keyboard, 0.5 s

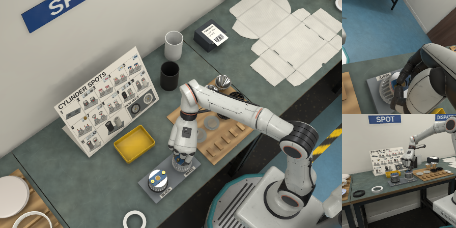R 129 1481 565, -1 100 0, -15 0 -99, 0, tips 24 52 154, 26 79 156, 9 62 94, -14 58 84, -30 58 76. Base. Camera 1566, 4 89 45, 100 -4 0

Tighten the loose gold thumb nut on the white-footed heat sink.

> r1 w1 e20 middle 0 2 -3 ring -1 2 -3 little -1 1 -3
